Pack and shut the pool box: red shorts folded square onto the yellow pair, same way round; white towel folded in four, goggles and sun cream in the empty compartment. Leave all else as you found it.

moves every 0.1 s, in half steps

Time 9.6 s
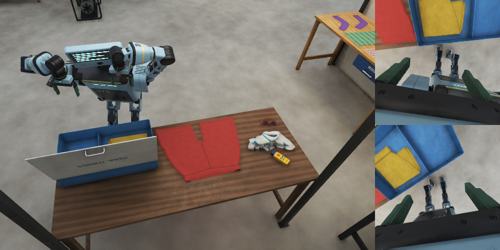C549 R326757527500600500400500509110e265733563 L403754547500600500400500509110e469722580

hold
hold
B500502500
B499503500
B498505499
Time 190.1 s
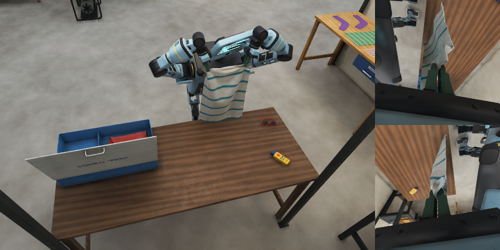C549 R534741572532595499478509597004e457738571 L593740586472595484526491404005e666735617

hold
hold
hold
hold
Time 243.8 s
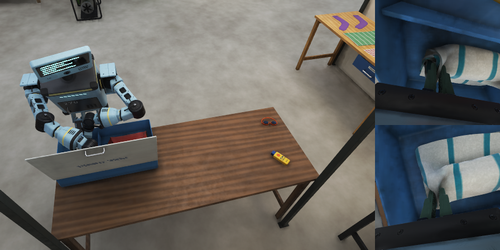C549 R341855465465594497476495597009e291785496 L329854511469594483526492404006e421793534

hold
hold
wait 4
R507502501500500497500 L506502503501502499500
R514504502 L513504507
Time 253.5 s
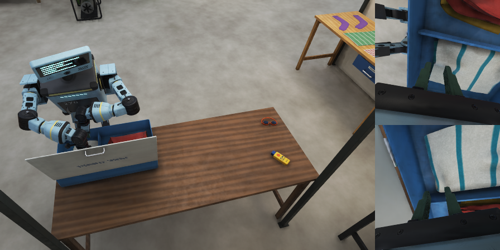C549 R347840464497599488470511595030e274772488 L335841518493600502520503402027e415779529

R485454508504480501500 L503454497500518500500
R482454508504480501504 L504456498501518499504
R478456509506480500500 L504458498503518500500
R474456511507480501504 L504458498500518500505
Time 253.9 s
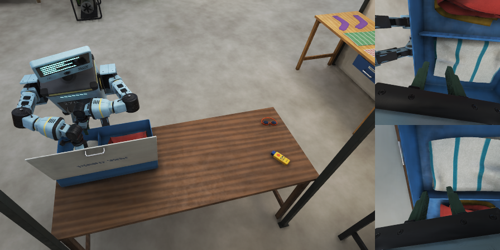C549 R343830466499600491456507589038e268768488 L335831518493600504507504400035e415775530

R472456512507480501500 L506458497500518500500
R469458513506480500504 L507458498501520499504e503476506
R467458513506480500500 L507458495501520499500e502476504
R464460516504480501504 L507460495501518499504
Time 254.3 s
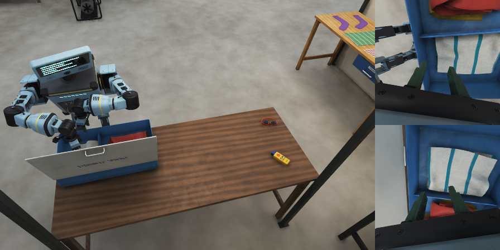C549 R336821469500600495443504582046e261763487 L337822517494600505492504400044e415770531

R461462516504480501500 L510462495501518501500
R458464516507480501504 L511464497501518501505
R457464517507480501500 L511464497500518500500
R454464517506480500504 L511464494501518499504
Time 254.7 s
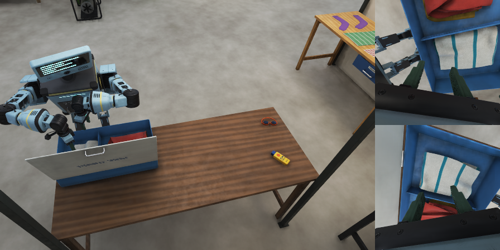C549 R327812472500600499431500572054e251760487 L339814516494600506479505402053e416767533

R451468518506480500500 L511464494501518499500
R448470518507480501504e451484506 L513466495500518500504
R446470521506482503500 L515468495500518500500
R444470522504482501504 L517470494501520499504
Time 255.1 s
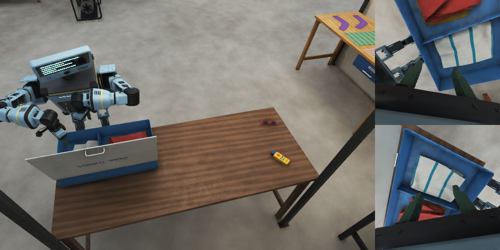C549 R316806477499600503421498561062e241757488 L342806515495600507466505406061e417765534

R441474522506480500500 L515470492501520499500
R437476521507480501504 L514472494500518500505
R436480522507480501500 L515474492500518500500
R439482522504482501500 L517476494501516499500e500486506
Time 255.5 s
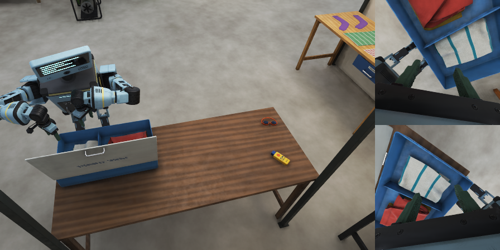C549 R303800481499600507413496548070e228757490 L345800514497600508452505412070e418764535

R461490516504488501500 L511486497501510499500
R487496505
hold
hold
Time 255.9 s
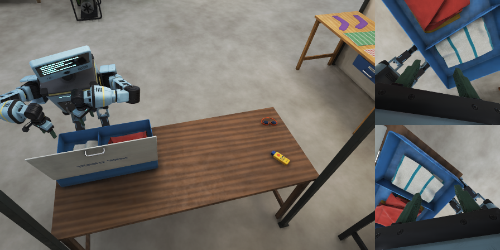C549 R298799483498600509410494543070e224757491 L347798513498600509449506414070e418762535

hold
hold
B500502500
R500500500 B501503501
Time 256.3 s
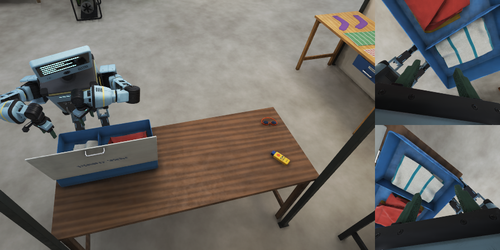C549 R298799483498600509410494544070e224757491 L347798513498600509449506414070e418762535

B501505501
B501506501
B501507501
B502508501
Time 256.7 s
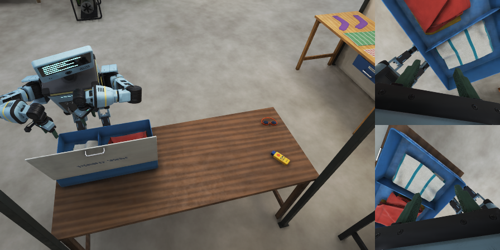C549 R301799483498600509410494543070e227757491 L349798514498600509449506414070e421762536

B502509501
B502511502
B503512502
B503513502
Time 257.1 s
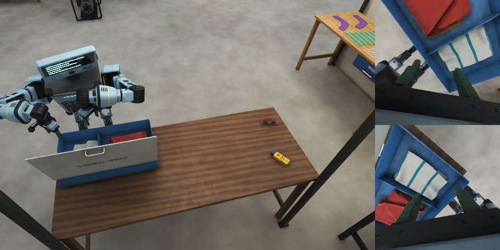C549 R306799484498600509410494543070e232757491 L354798514498600509449506414070e426762537

B503514503
B503516503
B503517503
B504518503
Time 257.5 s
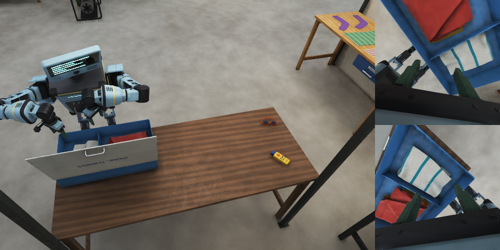C549 R314799484498600509409494542070e240757491 L362798515498600509450506414070e433762538

B504519503
B504521503
B504522504
B505523504
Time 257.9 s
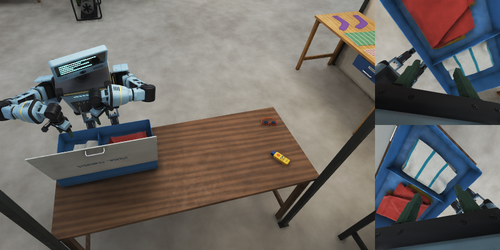C549 R324799485498600509409494541070e250757491 L372798516498600509451506413070e443762540

B505524504
B505524504
B505525504
B506527504
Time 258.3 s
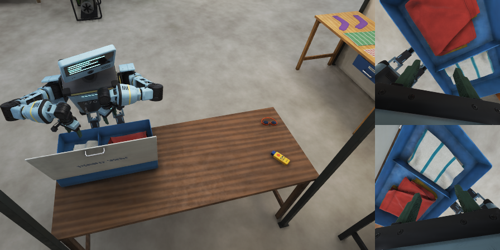C549 R336799486497600509409494540070e262757491 L384798517497600509452506412070e454762542

B506528505
L501500499 B506529505
B506530505
B506531505
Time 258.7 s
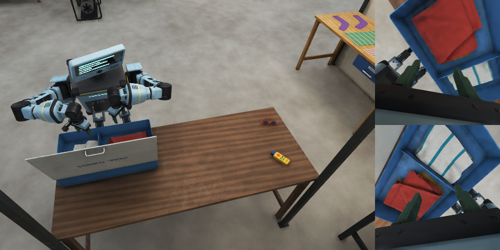C549 R351799487497600509408494539070e276757491 L397798519497600509453506412070e468762545

B506531506
B506532506
B507533505
B507534505
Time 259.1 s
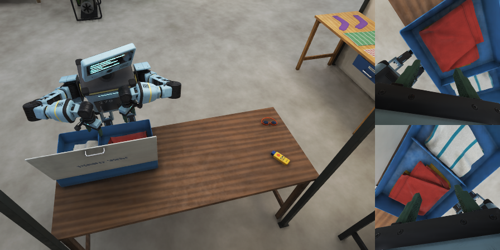C549 R367799489497600509407494537070e292757491 L413798522497600508455506411070e483762549

B507534506
B507535506
B507536506
B508537506
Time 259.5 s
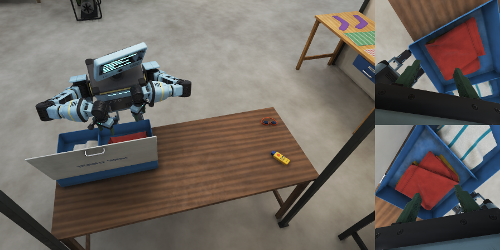C549 R384799491497600508407494536070e310757492 L430798525497600508456506410070e499762553

B508537506
B508538507
B507538507
B508539506
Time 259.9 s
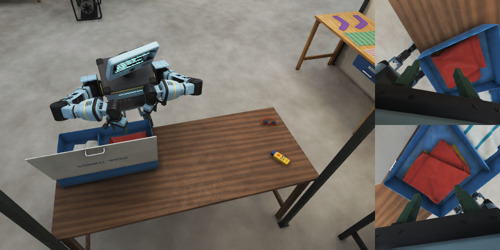C549 R403799493497600508406494534070e328757493 L448798528497600508458506409070e516762558

B508539506
B508540507
B508540507
B508540507
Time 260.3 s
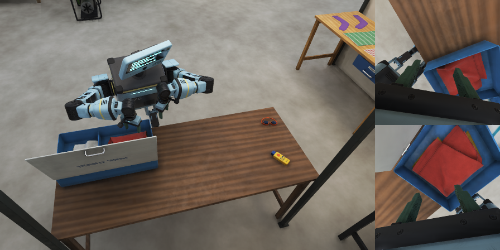C549 R423799496497600508405494532070e348757495 L467798532497600508460506409070e535762563

B508541507
B508541507
B509541507
B509541507
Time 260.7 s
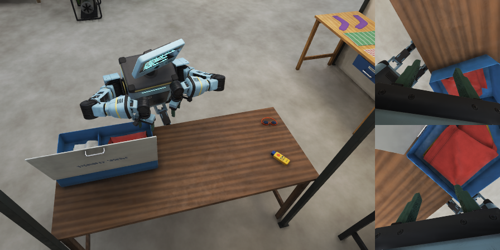C549 R443799500496600508405494530070e368757497 L487798537496600508462506408070e554762569

B508542507
B508542507
B508542507
B509542507
